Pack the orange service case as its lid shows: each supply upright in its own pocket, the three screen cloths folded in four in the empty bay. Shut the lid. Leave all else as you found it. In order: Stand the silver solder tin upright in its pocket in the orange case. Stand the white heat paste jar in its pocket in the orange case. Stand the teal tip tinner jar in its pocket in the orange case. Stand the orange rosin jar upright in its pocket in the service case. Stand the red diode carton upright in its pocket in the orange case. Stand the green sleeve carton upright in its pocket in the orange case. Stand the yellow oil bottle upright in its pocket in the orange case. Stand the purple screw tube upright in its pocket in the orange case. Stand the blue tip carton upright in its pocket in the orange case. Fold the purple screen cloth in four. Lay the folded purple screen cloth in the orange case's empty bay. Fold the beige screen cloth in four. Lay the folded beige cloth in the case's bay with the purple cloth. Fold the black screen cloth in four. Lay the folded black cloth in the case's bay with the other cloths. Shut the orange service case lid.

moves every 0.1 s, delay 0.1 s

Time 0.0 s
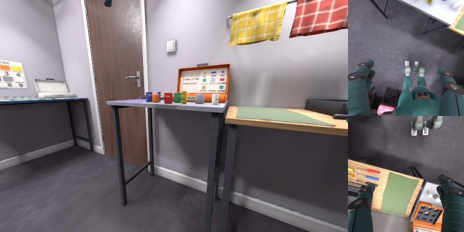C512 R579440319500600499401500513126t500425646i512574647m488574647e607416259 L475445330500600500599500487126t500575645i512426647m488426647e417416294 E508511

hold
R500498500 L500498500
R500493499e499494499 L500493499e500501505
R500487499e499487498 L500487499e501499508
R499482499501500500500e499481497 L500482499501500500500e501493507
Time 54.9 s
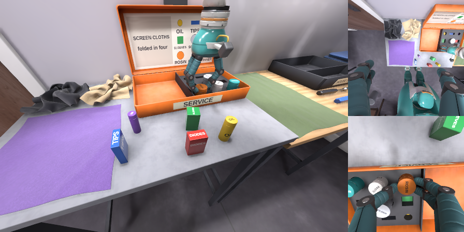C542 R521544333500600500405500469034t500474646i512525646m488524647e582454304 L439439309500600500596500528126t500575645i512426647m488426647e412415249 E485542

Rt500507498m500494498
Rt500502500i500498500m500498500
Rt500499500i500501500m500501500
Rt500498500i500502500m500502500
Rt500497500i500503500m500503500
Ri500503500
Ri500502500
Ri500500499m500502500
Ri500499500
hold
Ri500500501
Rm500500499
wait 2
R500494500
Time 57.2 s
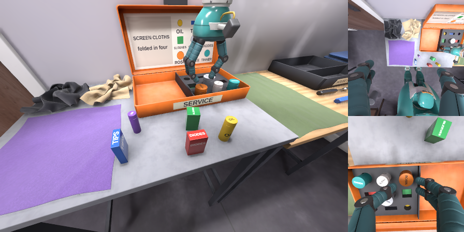C542 R521535334500600500405500469038t500472646i512527647m488528646e584449303 L439439309500600500596500528126t500575645i512426647m488426647e412415249 E485542

hold
R499491495500498500500i500499500m500499501
R498484490500495500500
R497485487500490500500m500499500
R497492485500485499500
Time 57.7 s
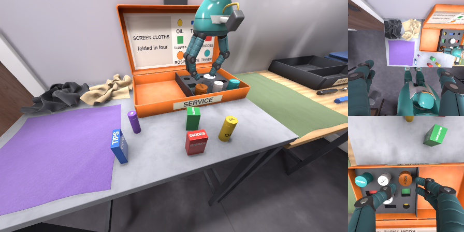C542 R521530331499600500407500464038t500472646i512527647m488527647e585446302 L439439309500600500596500528126t500575645i512426647m488426647e412415248 E485542

R496496483500483499500
R496497481500482500500
R496498480500483500500e501494498
R495499480500483500500
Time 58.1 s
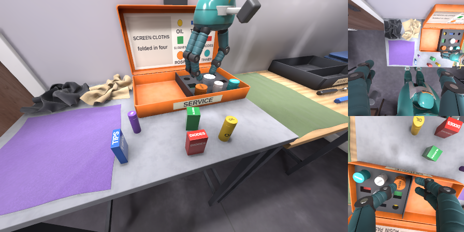C542 R519529323500600500419500442037t500472646i512526647m488526647e586444301 L438439309500600500596500528126t500575645i512426647m488426647e412415249 E485542

R495500480500482500500
R495500479499482500500
R495499480500483500500
R495499480500483500500
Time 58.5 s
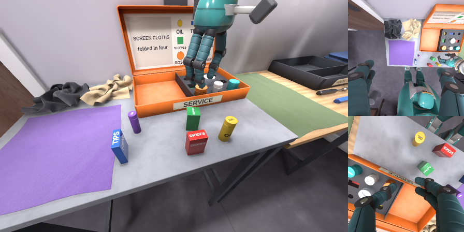C542 R517528314500600500437500422037t500472646i512526647m488526647e586444301 L439440310500600500596500528126t500575645i512426647m488426647e412415249 E485542

R495499479500482500500
R495499479500482500500
R495499480500482500500
R496499480500483500500
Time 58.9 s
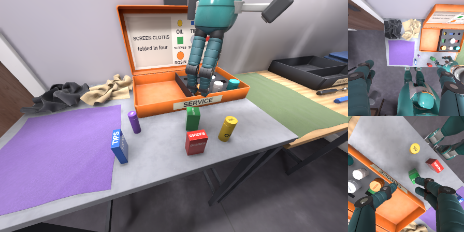C542 R515528305500600500460500408037t500472646i512526647m488526647e585443301 L439440309500600500596500528126t500575645i512426647m488426647e412415249 E485542

R496499480500483500500
R495499479500482500500
R495499479499482499500e492496502
R495499480499483499500e491495502
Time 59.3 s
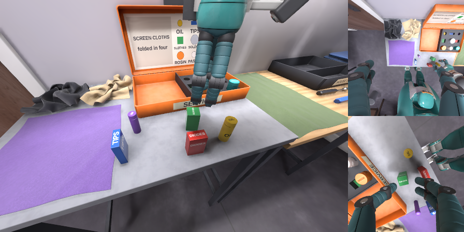C542 R514527296500600500485500401037t500472646i512526647m488526647e583443302 L439440309500600500596500528126t500575645i512426647m488426647e412415249 E485542

R495500480500483500500
R496501482500483500500
R497504482500484500500
R496508484500486500500
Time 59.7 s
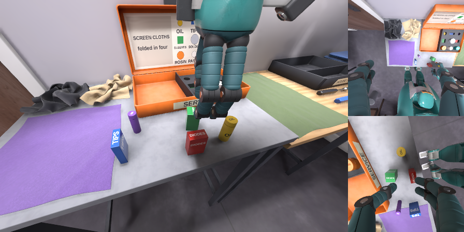C542 R512527288500600500511500401037t500472646i512526647m488526647e580442303 L439439309500600500596500528126t500575645i512426647m488426647e412415249 E485542

R497514489500492500500
R499518496
R500513499
hold
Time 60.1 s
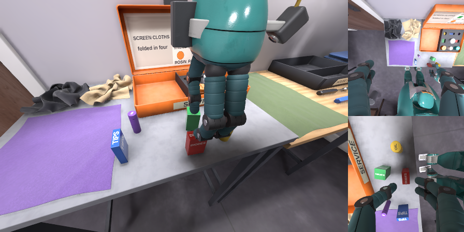C542 R511534284500600500521500402037t500472646i512526647m488526647e577446304 L438439309500600500596500528126t500575645i512426647m488426647e412415249 E485542

hold
hold
R501510501
R501521501
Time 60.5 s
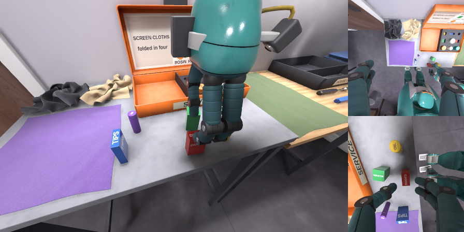C542 R511534284500600500521500402037t500472646i512526647m488526647e577447304 L439439309500600500596500528126t500575645i512426647m488426647e412415249 E485542

R501525500
R500520500e496511502
R500511500e497504501
R500504500
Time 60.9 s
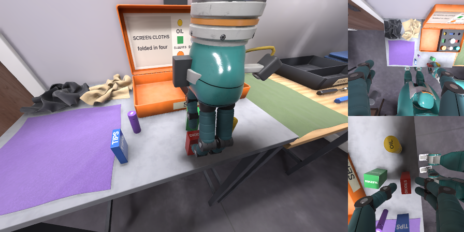C542 R511543284500600500521500402037t500472646i512526647m488526647e575452305 L439439309500600500596500528126t500575645i512426647m488426647e412415248 E485542

hold
hold
Rt500505500i500495500m500496500
Ri500494500m500495500
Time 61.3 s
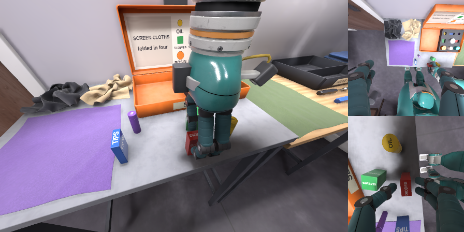C542 R511544284500600500521500402035t500473646i512525647m488526647e575452305 L439439309500600500596500528126t500575645i512426647m488426647e412415249 E485542

Rt500506500i500494500m500495500
Rt500506500i500494500m500495500
Rt500506500i500494500m500495500
Rt500506500i500494500m500495500
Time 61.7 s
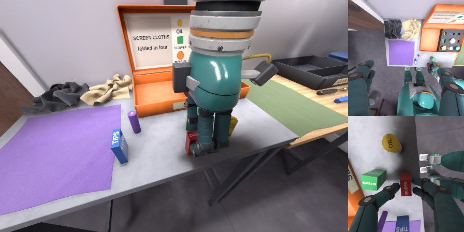C542 R511544284500600500521500402021t500481646i512518647m488519647e575452305 L439439309500600500596500528126t500575645i512426647m488426647e412415249 E485542

Rt500506500i500494500m500495500
Rt500502499i500498499m500499500
Rt500505498i500496498m500497499
Rt500508496i500493497m500495498
Rt500510496i500492497m500493497
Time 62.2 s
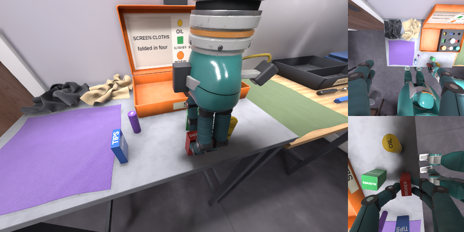C542 R511544284500600500521500402018t500482646i512516647m488518647e575452305 L439439309500600500596500528126t500575645i512426647m488426647e412415249 E485542

hold
Ri500492497
hold
hold
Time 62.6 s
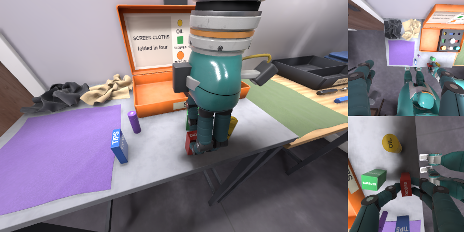C542 R511544284500600500521500402016t500483645i512516647m488517646e575452305 L439439309500600500596500528126t500575645i512426647m488426647e412415249 E485542

R500492500
R500482500
R500471500
R501465500
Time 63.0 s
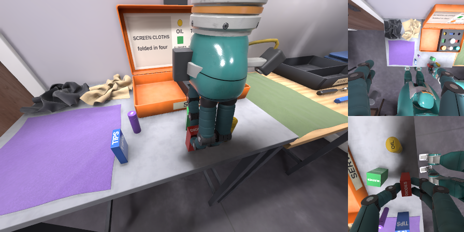C542 R511537284500600500521500402016t500483645i512516647m488517646e577448304 L439439309500600500596500528126t500575645i512426647m488426647e412415249 E485542

R503464505
R505468511500499500500
R510479521
R515492531500499500500e521494492
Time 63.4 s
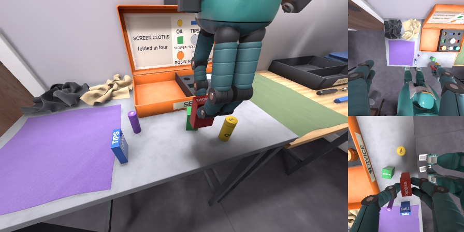C542 R514524289500600501522501402016t500483645i512516647m488517646e583441301 L438439309500600500596500528126t500575645i512426647m488426647e412415249 E485542

R518499535499499500500
R518500536500498500500
R518500535
R517500536500499499500
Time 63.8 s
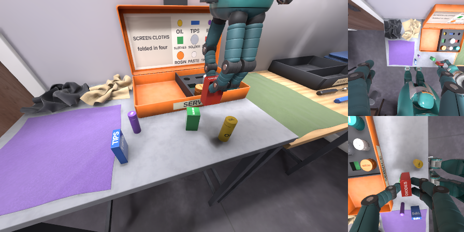C542 R521523305499600500524500403016t500483645i512516647m488517646e592441298 L439440309500600500596500528126t500575645i512426647m488426647e412415249 E485542

R517500535500499499500
R517500535
R517500535501499500500
R517500535501498500500
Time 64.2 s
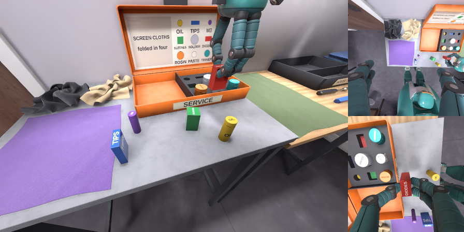C542 R528524320500600500525500403016t500483645i512516647m488517646e596443297 L439440309500600500596500528126t500575645i512426647m488426647e412415249 E485542

R517500535
R518500535500499500500
R518500535500499500500e499502501
R517499535500498500500
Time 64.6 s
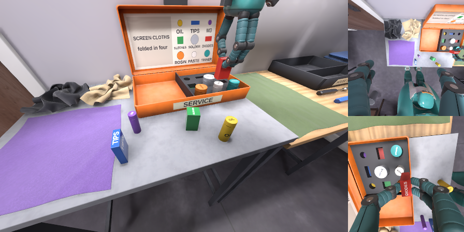C542 R536524335500600499527499404016t500483645i512516647m488517646e597445297 L439440309500600500596500528126t500575645i512426647m488426647e412415249 E485542

R516499535
R516501534501499500500
R517503535501499500500
R516506532
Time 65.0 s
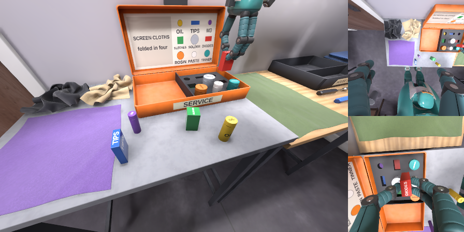C542 R543524351500600500529500404016t500483645i512516647m488517646e594448299 L439440309500600500596500528126t500575645i512426647m488426647e412415249 E485542

R510512521
R505518509
R502521503
R500522501
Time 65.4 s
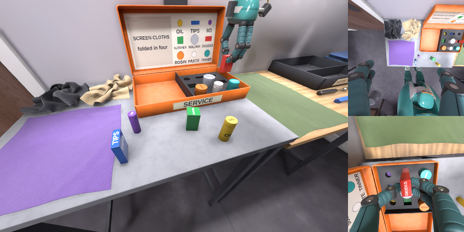C542 R546531357500600500529500404016t500483645i512516647m488517646e591453301 L439439309500600500596500528126t500575645i512426647m488426647e412415248 E485542

R499518500
R500513500
R501506500
R500502500500499500500
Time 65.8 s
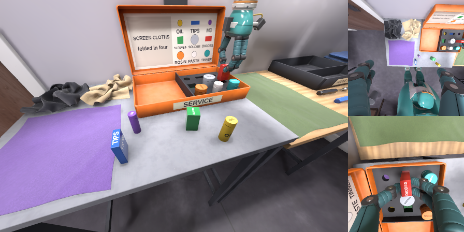C542 R545537357500600500529500404016t500483645i512516647m488517646e591456301 L439440309500600500596500528126t500575645i512426647m488426647e412415249 E485542

hold
R500500500
R500500500500501500500
R500502500500503500500
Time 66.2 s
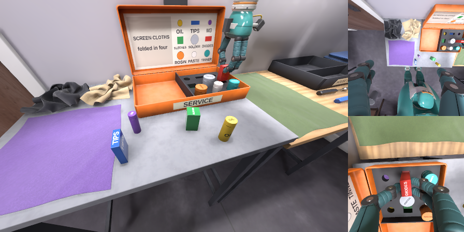C542 R545537357500600500530500405016t500483645i512516647m488517646e590456302 L439440309500600500596500528126t500575645i512426647m488426647e412415249 E485542

R500504501499504500500
R500504501499503500500
R500503500
R500504500
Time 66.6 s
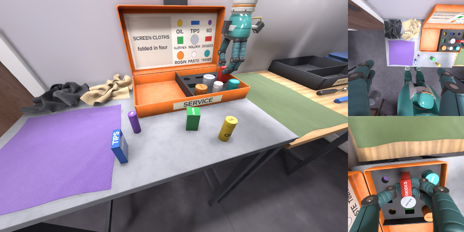C542 R545538357500600499526499403016t500483645i512516647m488517646e590457302 L439440309500600500596500528126t500575645i512426647m488426647e412415249 E485542

R500506500
R500508500
R500508500
R500507500
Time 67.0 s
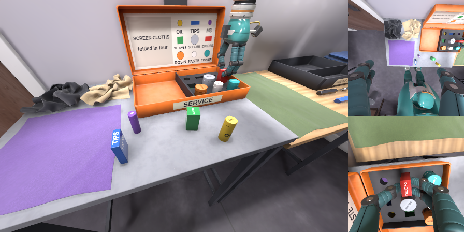C542 R545541357500600499526499403016t500483645i512516647m488517646e589458302 L439440309500600500596500528126t500575645i512426647m488426647e412415249 E485542

R500506500
R500504500
hold
hold
